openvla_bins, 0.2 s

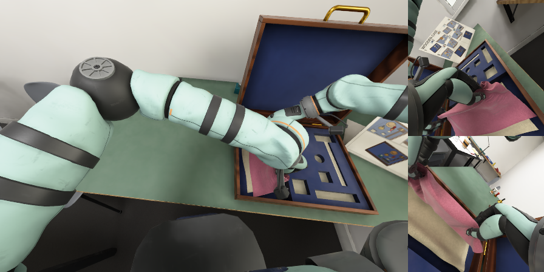R 235 -19 481, -11 51 85, -99 -15 -4, 0, tips 15 33 105, 18 45 104, 4 43 103. L 223 102 394, -2 52 85, -99 12 -10, 0, tips 15 -33 105, 17 -46 105, 4 -44 103. Base. Head -7 44. Camera 488, 3 -52 -85

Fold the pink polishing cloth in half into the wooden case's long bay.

120 113 110 127 133 124 0 128 128 128 128 128 128 128 128 128 119 115 113 128 138 144 2 128 128 128 128 128 128 128 128 128 128 128 128 128 128
